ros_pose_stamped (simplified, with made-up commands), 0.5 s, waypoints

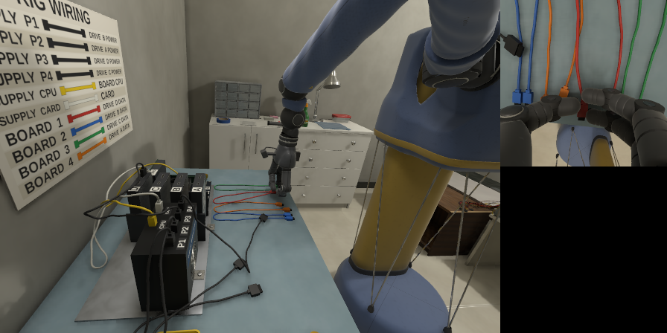R 112 -730 835, 1 -6 -100, -100 -9 -1, 4, tips 0 -16 159, 15 6 161, -15 14 161. Base. Camera 787 -902 1231, -91 9 -41, 7 100 7
pose: {position: {x: 0.1121, y: -0.7298, z: 0.8352}, orientation: {x: 0.738, y: -0.674, z: 0.023, w: 0.016}}
gripper: {position: 0.0037}
thumb: {thumb_x: 0.0000, thumb_y: -0.0159, thumb_z: 0.1588}
index: {index_x: 0.0152, index_y: 0.0064, index_z: 0.1607}
middle: {middle_x: -0.0152, middle_y: 0.0142, middle_z: 0.1605}
base: {forward: 0.0000, left: 0.0000, turn_left: 0.000}

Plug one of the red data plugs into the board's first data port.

pose: {position: {x: 0.1447, y: -0.7617, z: 0.9022}, orientation: {x: 0.724, y: -0.687, z: 0.046, w: 0.044}}
gripper: {position: 0.0000}
thumb: {thumb_x: 0.0000, thumb_y: -0.0094, thumb_z: 0.1558}
index: {index_x: 0.0152, index_y: 0.0009, index_z: 0.1577}
middle: {middle_x: -0.0152, middle_y: 0.0095, middle_z: 0.1582}
